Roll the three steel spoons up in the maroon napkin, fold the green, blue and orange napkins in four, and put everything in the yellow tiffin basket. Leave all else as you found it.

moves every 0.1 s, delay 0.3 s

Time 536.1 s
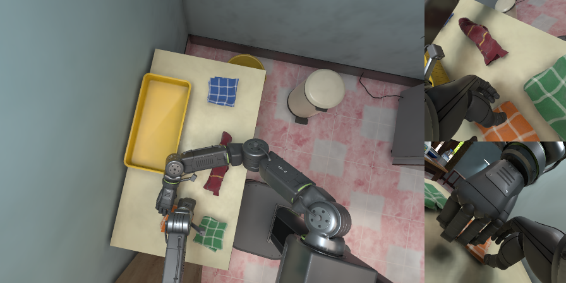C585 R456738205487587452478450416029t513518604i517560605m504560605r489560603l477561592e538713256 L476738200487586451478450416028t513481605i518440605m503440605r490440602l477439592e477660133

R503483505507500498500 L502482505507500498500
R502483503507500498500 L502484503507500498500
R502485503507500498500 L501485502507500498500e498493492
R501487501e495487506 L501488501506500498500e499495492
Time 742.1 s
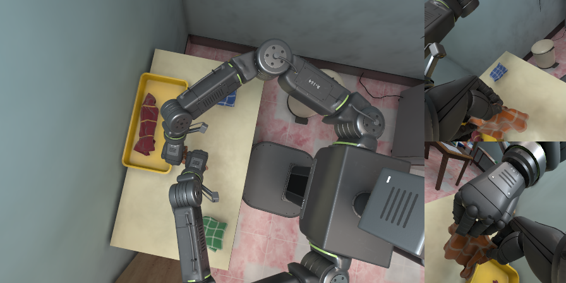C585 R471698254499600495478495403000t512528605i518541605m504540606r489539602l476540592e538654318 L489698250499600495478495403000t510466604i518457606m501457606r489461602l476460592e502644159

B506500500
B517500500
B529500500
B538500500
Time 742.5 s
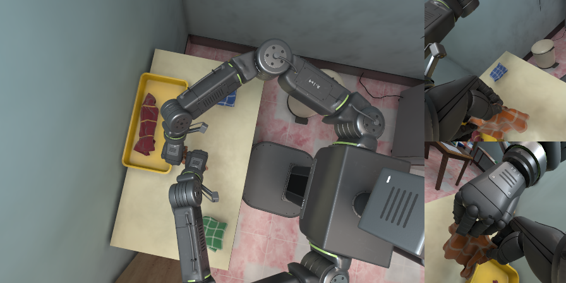C585 R471698254499600495478495403000t512528605i518541605m504540606r489539602l476540592e538654318 L489698250499600495478495403000t510466604i518457606m501457606r489461602l476460592e502644159

B541500500
B538500500
B527500500
B514500500
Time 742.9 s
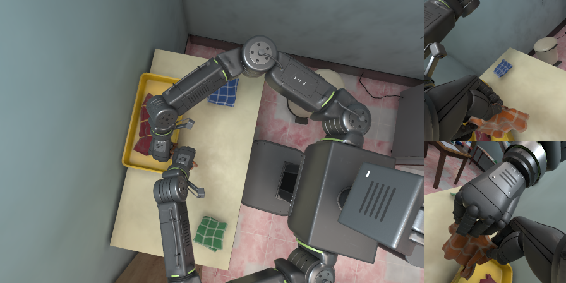C585 R459698257499600495478495403000t512528605i518541605m504540606r489539602l476540592e528654320 L477698253499600495478495403000t510466604i518457606m501457606r489461602l476460592e492645162

hold
hold
hold
hold
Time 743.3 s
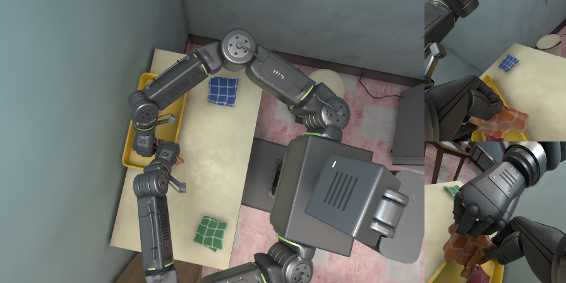C585 R449698260499600495478495403000t512528605i518541605m504540606r489539602l476540592e517653324 L467698256499600495478495403000t510466604i518457606m501457606r489461602l476460592e480644164

hold
hold
hold
hold
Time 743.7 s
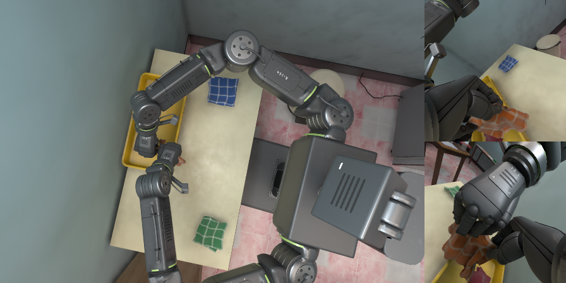C585 R450698260499600495478495403000t512528605i518541605m504540606r489539602l476540592e517654324 L468698255499600495478495403000t510466604i518457606m501457606r489461602l476460592e480644164

hold
hold
hold
hold
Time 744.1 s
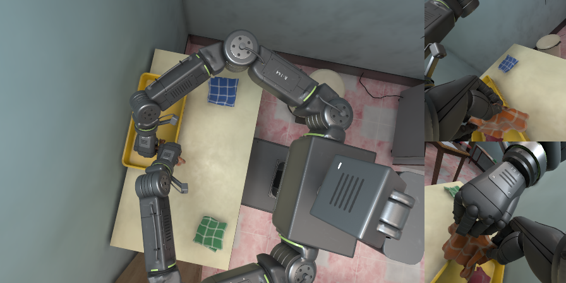C585 R450698260499600495478495403000t512528605i518541605m504540606r489539602l476540592e517654324 L468698255499600495478495403000t510466604i518457606m501457606r489461602l476460592e480644164

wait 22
R502499498 L501499498 B500499500
R502499496 L502499496 B501497500
R502499493 L502499492 B503494500
R502499490 L503500490 B504491500
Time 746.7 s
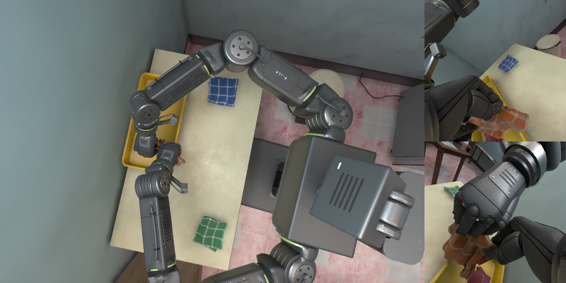C585 R450698260499600495478495403000t512528605i518541605m504540606r489539602l476540592e516654324 L468698255499600495478495403000t510466604i518457606m501457606r489461602l476460592e480644164

R502500487 L503500487 B505489500
R503500485 L503500485 B505487500
R504499482 L504499483 B505486500
R504499481 L504499481 B506486500
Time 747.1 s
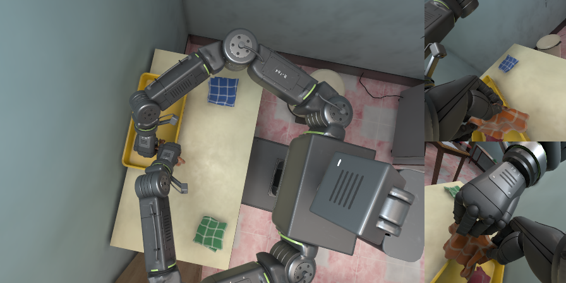C585 R450698260499600495478495403000t512528605i518541605m504540606r489539602l476540592e516654325 L468698255499600495478495403000t510466604i518457606m501457606r489461602l476460592e480645165

R505499481 L504499481 B506486500
R504500481 L503499481 B506486500
R503500482 L503500482 B505487500
R503499485 L504499484 B505489500
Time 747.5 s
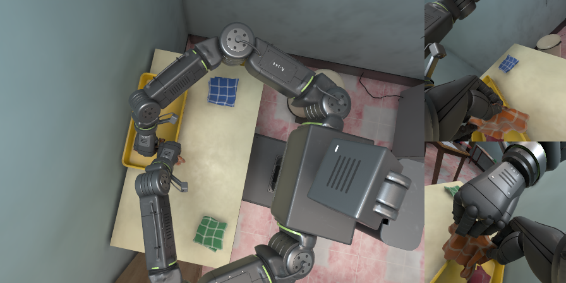C585 R450698261499600495478495403000t512528605i518541605m504540606r489539602l476540592e514653329 L468698256499600495478495403000t510466604i518457606m501457606r489461602l476460592e481645165

R503499487e496497492 L503499486e505499489 B504491500
R503499489 L503499489 B503493500
R502499492 L502499493 B502496500
L502499496
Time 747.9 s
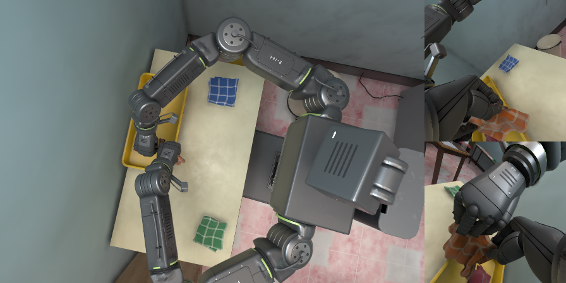C585 R450698261499600495478495403000t512528605i518541605m504540606r489539602l476540592e511653332 L468698256499600495478495403000t510466604i518457606m501457606r489461602l476460592e482646165

hold
hold
hold
hold
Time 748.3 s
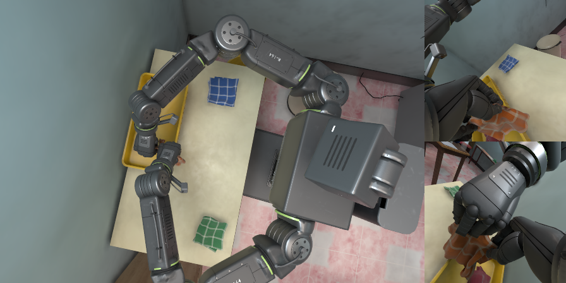C585 R450698260499600495478495403000t512528605i518541605m504540606r489539602l476540592e510652332 L468698256499600495478495403000t510466604i518457606m501457606r489461602l476460592e483646165

hold
hold
hold
R497499500 L497500500
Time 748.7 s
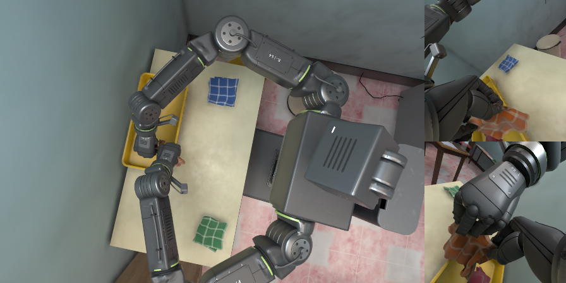C585 R450698260499600495478495403000t512528605i518541605m504540606r489539602l476540592e510652332 L468698255499600495478495403000t510466604i518457606m501457606r489461602l476460592e483646165

R492500500 L492500500
R485500499 L485500500
R480501499499499500500 L480501500499499500500
R477501499 L477501500
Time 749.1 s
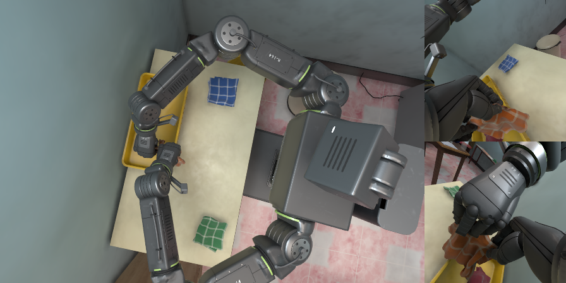C585 R449698260499600495478495403000t512528605i518541605m504540606r489539602l476540592e510652332 L468698255499600495478495403000t510466604i518457606m501457606r489461602l476460592e483646165

R477502499499499501500 L476502500
R477502499 L476502500499499501500
R477503499500499501500 L476503499
R477506499500499501500 L478506499499498501500e495503511
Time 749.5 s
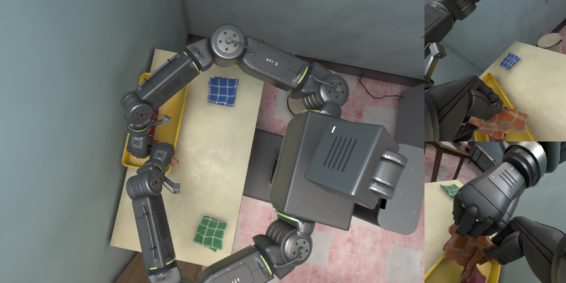C585 R444698259499600494478494403000t512528605i518541605m504540606r489539602l476540592e508654327 L463698255499600495478495403000t510466604i518457606m501457606r489461602l476460592e482647167

R479509499499499501500 L480510500
R485515499 L485515500499499501500
R491519500499499501500 L490519500
R496520500499500501500 L496520500499500501500
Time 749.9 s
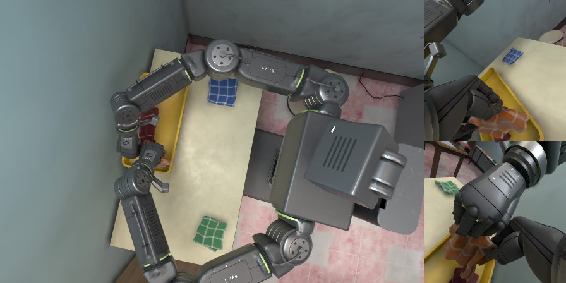C585 R435699259499600494479493402000t512528605i518541605m504540606r489539602l476540592e504658318 L454699255499600493479493402000t510466604i518457606m501457606r489461602l476460592e480649170

R500518501 L499519501
R502515500 L501515501
R503511501 L502512500499500500500
R502507501
